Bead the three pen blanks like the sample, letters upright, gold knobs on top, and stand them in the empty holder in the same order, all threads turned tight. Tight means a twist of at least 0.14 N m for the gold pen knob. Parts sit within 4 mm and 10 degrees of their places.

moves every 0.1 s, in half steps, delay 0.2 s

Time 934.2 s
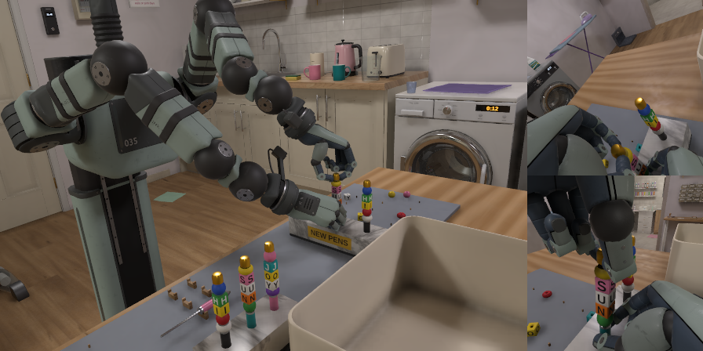C518 R529586432546567558579500438002t513528605i514548606m506537557r492535550e437507430 L530566431507597475403500475004t514474591i515452592m505464563r492466556e474486490

Lt501490496i502509496m500500497
L498496501500512500500m500500497r500500498
L498496501500532500500r500500498
L501496502500554500500i500509495m500500497r500500498
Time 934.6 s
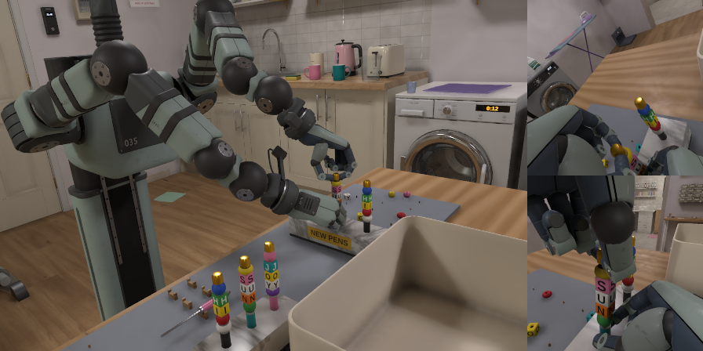C518 R529586431546567558579500438002t513528605i514548606m506537557r492535550e437507430 L530567431506597475403500475001t514472590i517453591m505463559r492466553e474486490

L501496502500574500500
L500496500498584501500m500500497r500500498
L500498500498588501500
L500498500498588501500
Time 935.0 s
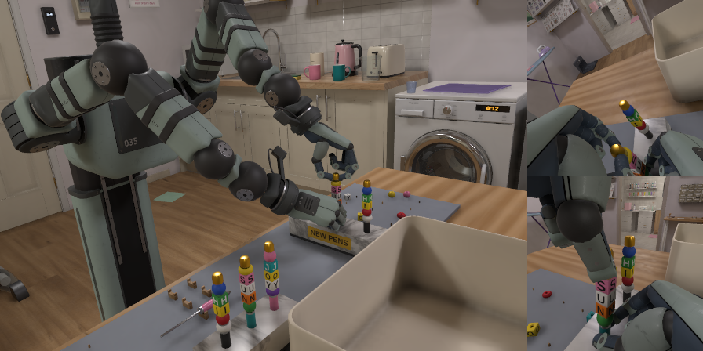C518 R529586432546567558579500438002t513527605i514548606m506537557r492535550e437507430 L530566431495597475402500519001t514472590i515453592m505463556r492466551e480481499

L499498498499590503500t502491495m500499498r500499498
L498498496501590502500
L498498496500590500500
L496496497498590501500
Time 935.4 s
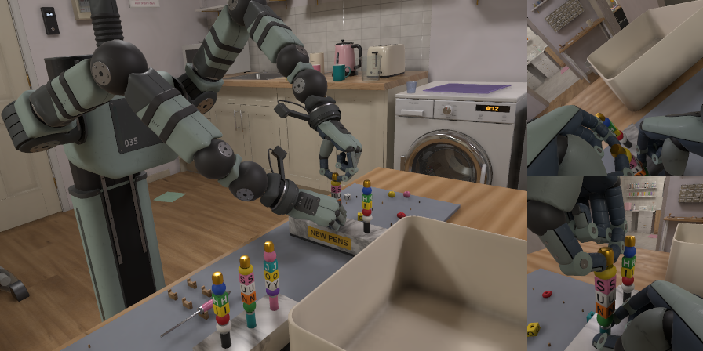C518 R529586432546567558579500438002t513527605i514548606m506537557r492535550e437507430 L530566430480597483433500575002t515472590i515453592m505463553r492466549e492482511

L495496498498590501500r500499499
L495498498498582501500
L495498498500566500500
Rt501506498 L496498500500544500500t501495498i501505498
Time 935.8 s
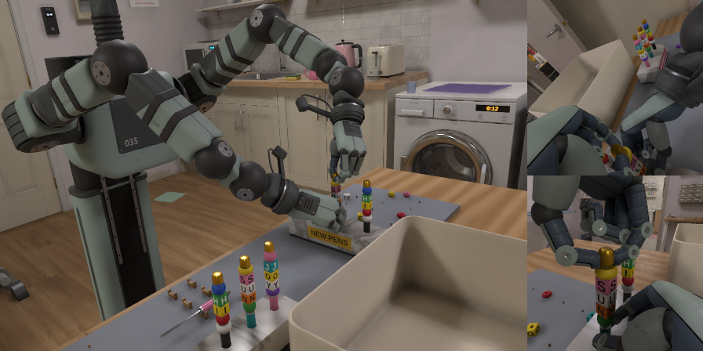C518 R529586432546567558579500438002t513527605i514548606m506537557r492535550e437507430 L529566430474597498493500600002t515472590i515453592m505462553r492465547e504492512

L496498500500520500500t499500500i500501500r500501501
Lt500501500i500499500
hold
Rt500505499 L496500502t500501499i500499499
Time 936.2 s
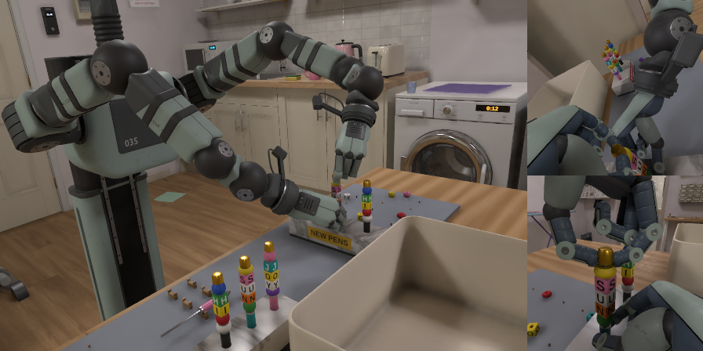C518 R529586432546567558579500438002t514528604i514548606m506537557r492535550e437507430 L529566430475597505520500598003t515473591i515452592m505462553r492465547e508502509

Li500499499
Lt499505500i499495499
Lt499509500i499489499m500501504r500501503
Lt499509501i499490500m500502506r500501505
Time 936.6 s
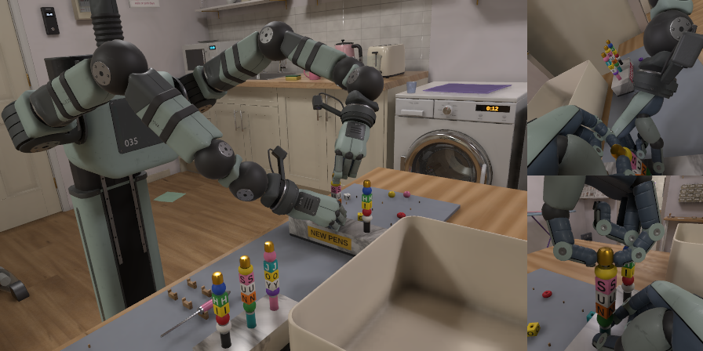C518 R529586432546567558579500438002t514527605i514548606m506537557r492535550e437507430 L529566430475597505520500598006t515475590i515451592m505462553r492465548e508502509

Lt499504500m500501506
Lt500499500m500500505r500500504
Lm500499504r500500503
hold
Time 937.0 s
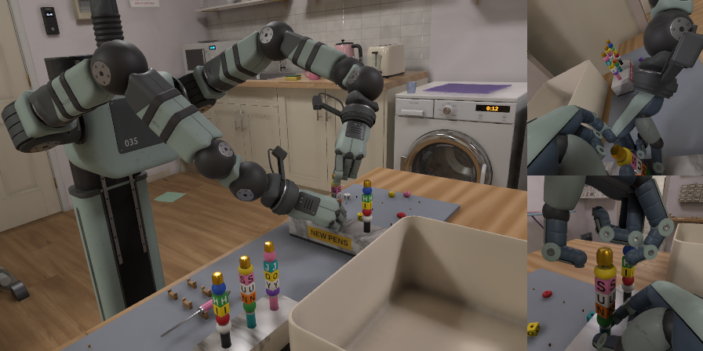C518 R529586432546567558579500438002t514527605i514548606m506537557r492535550e437507430 L529567430475597505520500598018t514483590i514440591m505464558r492466553e508502509

L496496502m500500502
L496496502500488500500
L496494502500466500500
L496494502500438500500
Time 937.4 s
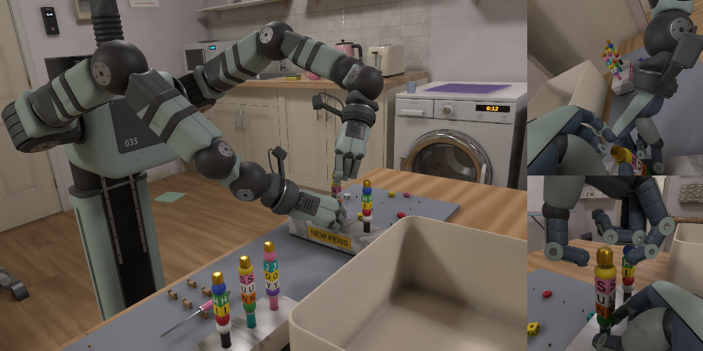C518 R529586432546567558579500438002t514527605i514548606m506537557r492535550e437507430 L529566430475597505519500598017t514481590i514440591m505463562r492466555e508502509

L497494504502412499500
L498496505501396497500
L498496505501392497500
L498498505501392497500
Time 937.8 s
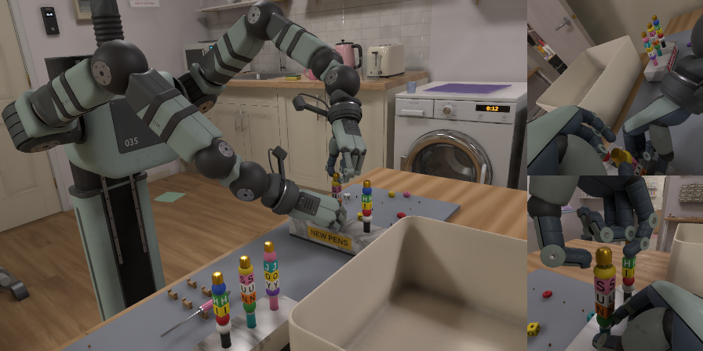C518 R529586432546567558579500438002t514527605i514548606m506537557r492535550e437507430 L529566430475596492467499595016t514481590i514440591m505464562r492466555e502490512

L499500503501390497500
L496500502501390497500
L494500501501390497500
L494500501499402498500t500497500i500503500
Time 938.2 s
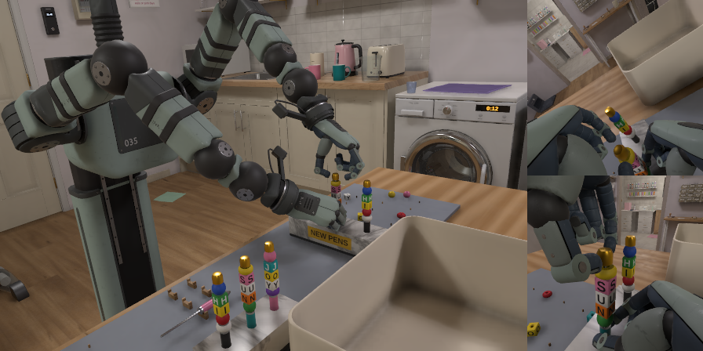C518 R529586432546567558579500438002t513527605i514548606m506537557r492535550e437507430 L530566431489597477409500542016t514481590i514440591m505464562r492466555e487480508

L493504499499422498500t500498500i500502500
L496506500500450500500t500499500i500501500
Li500501500
L496500502500494500500t500496499i501505499m500500499r500500499
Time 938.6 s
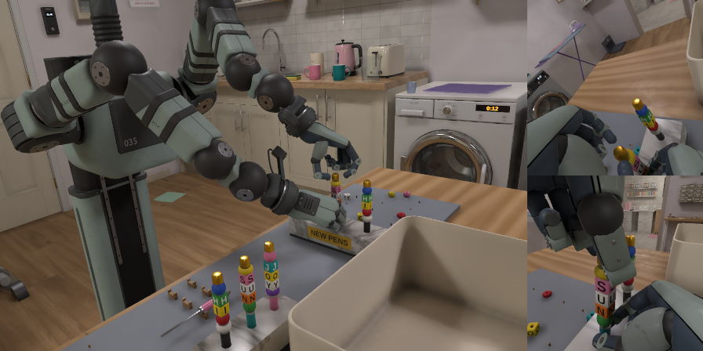C518 R529586432546567558579500438002t513527605i514548606m506537557r492535550e437507430 L530566431506596474402500479014t514479590i514442591m505464562r492466555e475484493

L496498502t500499500i500501500m500499500r500500501
Lt500497499i500503499m500500499r500499500
Lt500499501i500501501m500500501r500500501
L500500500t500497501i500504501
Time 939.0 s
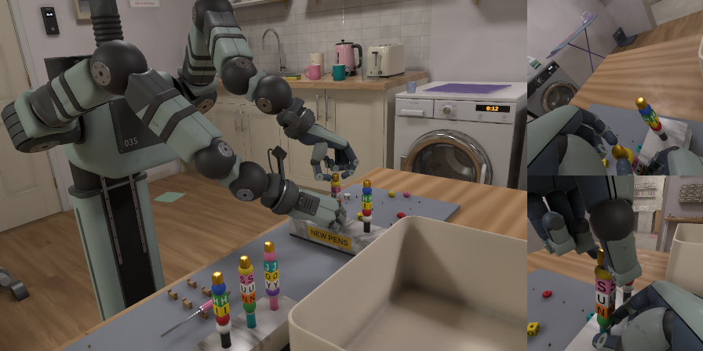C518 R529586432546567558579500438002t514527605i514548606m506537557r492535550e437507430 L530566431507596475403500474011t514477590i515444591m505463562r492466555e474486490

Lt500497501i500504501
Lt500496500i500505500
L496498502500512500500i501505500
L498498501500532500500t500497500i501505500
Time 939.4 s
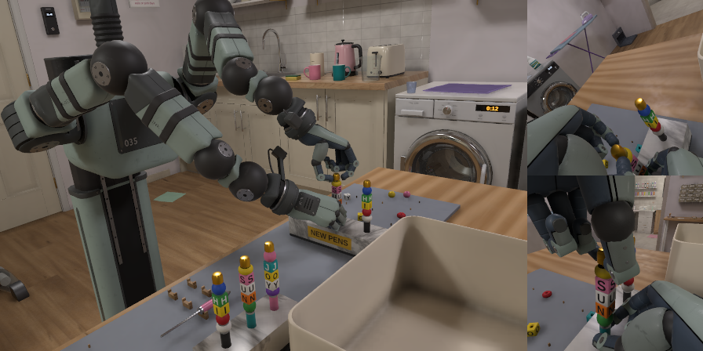C518 R529586432546567558579500438002t514528605i514548606m506537557r492535550e437507430 L530566431507596475403500474006t514475591i515448592m505464562r492466556e474486490

L501496502500556500500t500502499i500501499
L503496501500574500500t500498498i500503497m500500499r500500499
L500498500501584502500t501494496i501506495m500500497r500500497
L499498498499588503500t501491496i501508496
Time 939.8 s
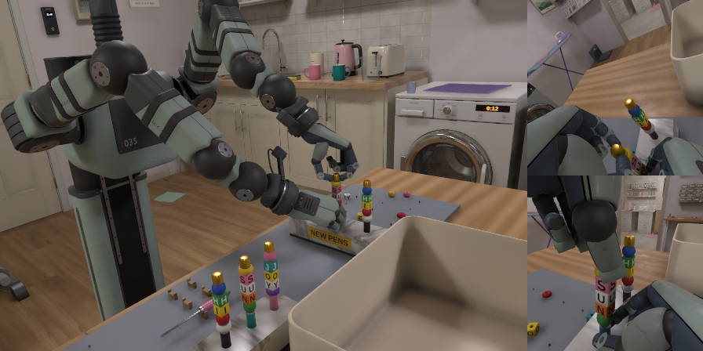C518 R529586432546567558579500438002t514528605i514548606m506537557r492535550e437507430 L530566431500597474400500503004t514474591i515451592m505464563r492466556e477483495

L499496498498590501500i501507497m500500497
L500496500498590501500t501492497i502508497m500500497r500500498
L499498498498590501500t501491496r500500498
L499498498498590501500i502509496m500500497r500500498
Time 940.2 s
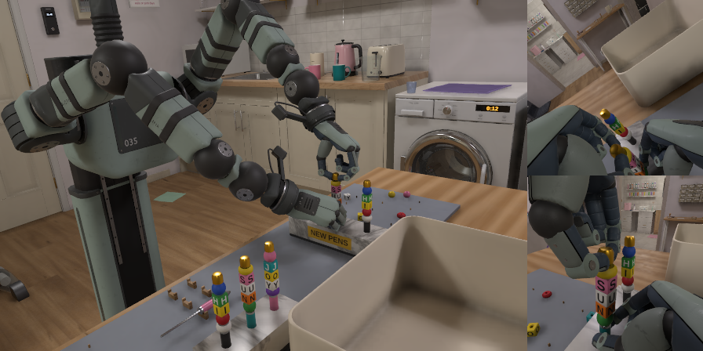C518 R529586432546567558579500438002t514528605i514548606m506537557r492535550e437507430 L530566430484597480422500563002t515472590i516453591m505464559r492466553e489480508

L496498497500590500500t501490496i500509496r500500498
L496498495500590500500
L495498498499580503500t502491496m500500498r500500498
L496500500499566503500
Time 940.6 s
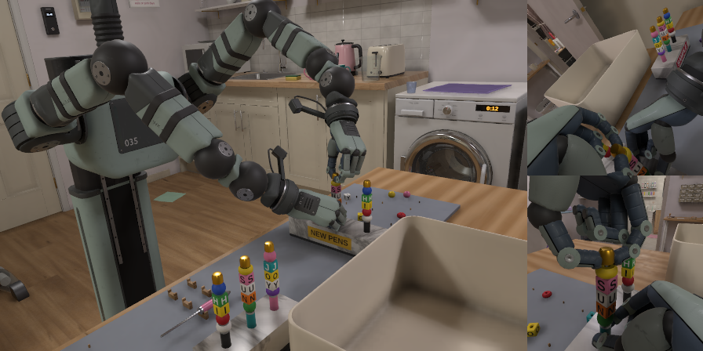C518 R529586432546567558579500438002t514528605i514548606m506537557r492535550e437507430 L529566430475597494477500597001t514472590i517453592m505463556r492466550e501488512

Rt499505499 L496500502500544500500t501495498i501505498m500500499
L496498502500520500500t499500500i500501500m500500501r500500501
Lt499501500i500499500
L494498501500500500500
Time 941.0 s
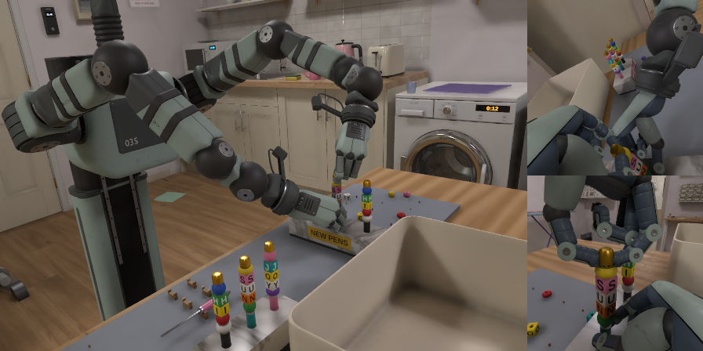C518 R529587432546567558579500438002t514527605i514548606m506537557r492535550e437507430 L530567430475597505519500598002t515472590i515453592m505463555r492466549e508502509

Lt500500499i500499499
Lt500501499i500499499
Lt500505500i499495499m500500501
Lt499510500i498489499m500500503r500500503
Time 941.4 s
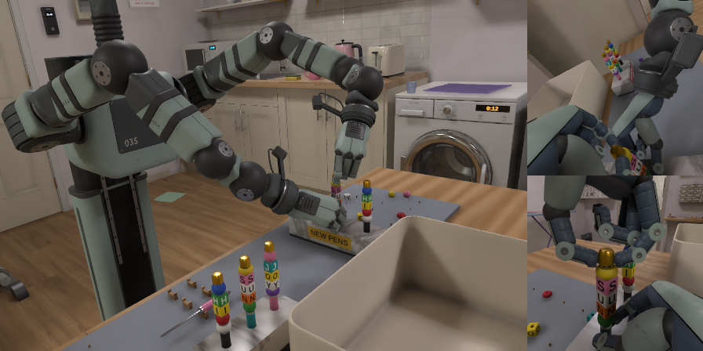C518 R529586432546567558579500438002t514528605i514548606m506537557r492535550e437507430 L529566430475597505519500598004t514474590i515451592m505463556r492466550e508502508

Lt499509501m500500505r500500504
Lt500504500i499493500m500500505r500500504
Lt500499500r500500503
Li500500501m500500502
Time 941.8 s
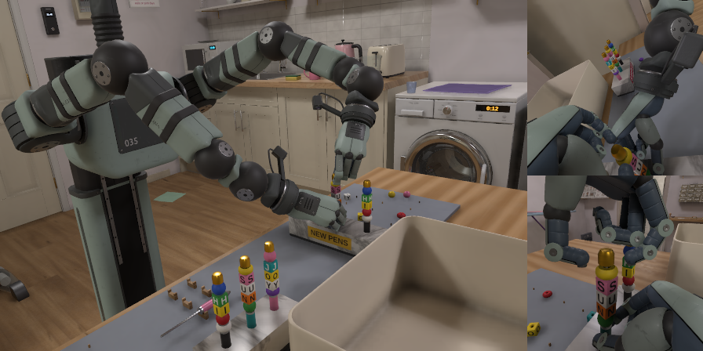C518 R529586432546567558579500438002t513528605i514548606m506537557r492535550e437507430 L529566430475597505519500598018t513483590i514441591m505464559r492466553e508502508

hold
hold
L496496502500488500500
L498494501500466500500
L496492502500438500500
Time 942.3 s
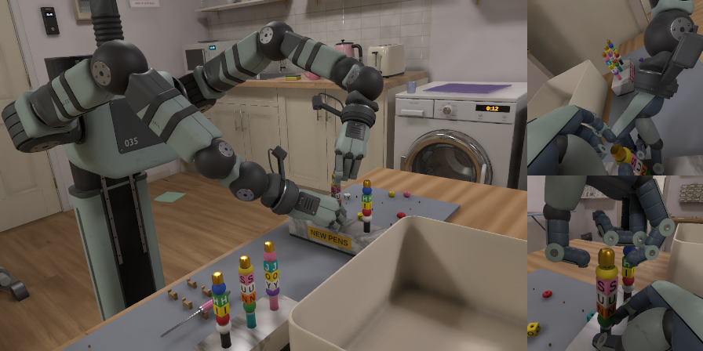C518 R529586432546567558579500438002t513528605i514548606m506537557r492535550e437507430 L529567430475597505518500598017t514481590i514440592m505464562r492466555e508502508

L497494504502412499500
L499496507501396497500
L498498505501390497500
L498498505501392497500
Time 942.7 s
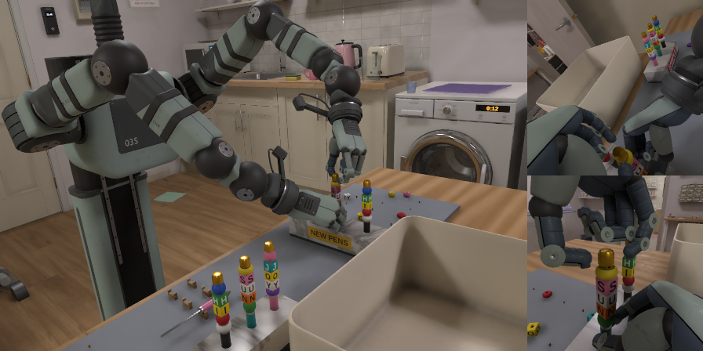C518 R529586432546567558579500438002t513528605i514548606m506537557r492535550e437507430 L529566430475596492467500595017t514481590i514440592m505464562r492466555e502490512

L497498504501392497500
L496500502501390497500
L496500500501390497500
L494502501501402497500t500497500i500503500
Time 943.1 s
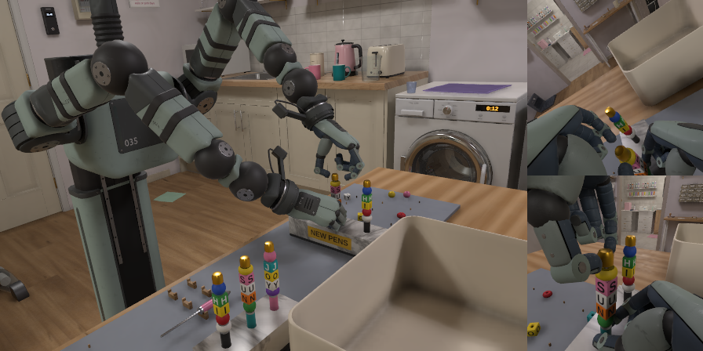C518 R529586432546567558579500438002t513528605i514548606m506537557r492535550e437507430 L530566431489597476409500542017t514481590i514440592m505464562r492466555e487479507

L493504499500422500500t500499500i500502499
L494504501500450500500t501495499i501505498m500500498r500500499
Rt500506498i501494498 Lt500499500i500501500m500500501r500500501
L496500502t500499500i500502500m499500500r500499500
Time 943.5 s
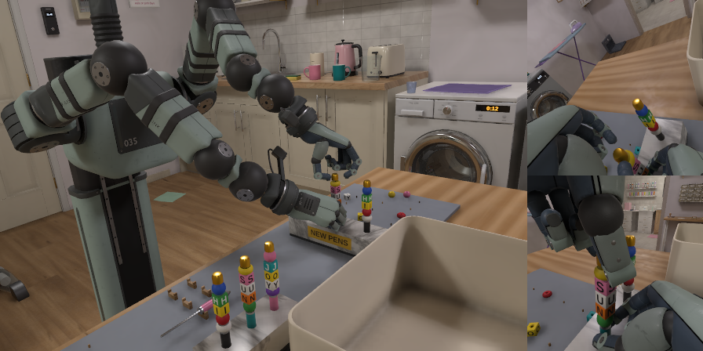C518 R529586432546567558579500438002t513527605i514548606m506537557r492535550e437507430 L530566431505596474402500479014t514480590i514442591m505464562r492466555e475484492

L498500501500500500500t501496499i501505499m500500499r500499498
Rt499505499i500495498 Lt500501500i500501500m500500501r500499500
L497500499t500499501i500502501m500500501r500500501
L496498500t500497501i500503501
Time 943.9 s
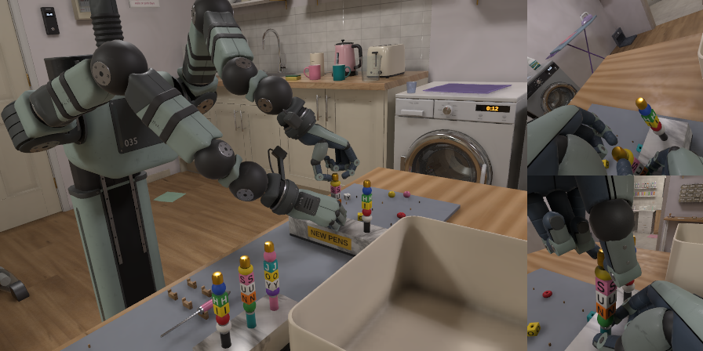C518 R529586432546567558579500438002t513528605i514548606m506537557r492535550e437507430 L530566431507597475403500474009t514477590i515446591m505464561r492466554e473486490

L494498501r500501501
L496498500t500496500i500505500
L498498501500512500500t500496500i500505500
L500498500500532500500i501505500
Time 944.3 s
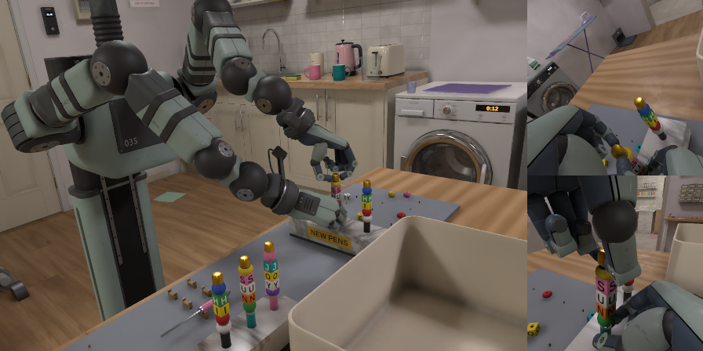C518 R529586432546567558579500438002t513528605i513548606m506537557r492535550e437507430 L530567431507597475403500475006t514474591i515449592m505464562r492466556e473486490

Rt500506498i501494498 L501496502500554500500t500500499i500502499
Rt500507498i501493498m500500499 L501496502500574500500t501497497i501504497m500500498r500500498
Rr500500499 L500498500499586503500t501493495i502507495m500500497
Rt499506498m500500498 L499498498499588503500t501492495i502508495r500500497
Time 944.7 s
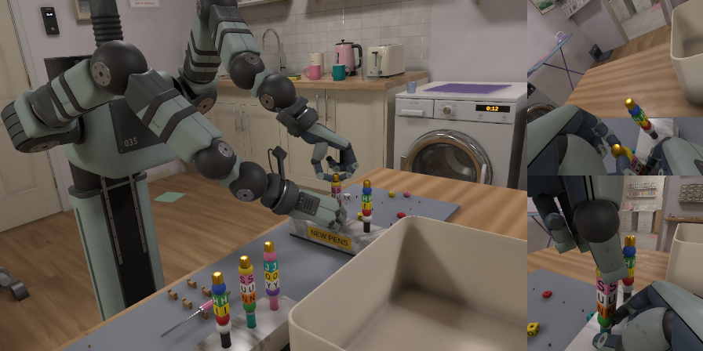C518 R529586432546567558579500438002t513528605i513548606m506537557r492535550e437507430 L530566431500597475400500503003t514474591i515451592m505464562r492466556e476483495

Rt499505499i501494498m500500499 L499496498498588501500t500491496i501509496m500500497
L498496496498590501500m500500497r500500498
Ri501495498m500500501r500500501 L496496497498590501500t501491497r500500498
L496496497500590500500m500500497r500500498
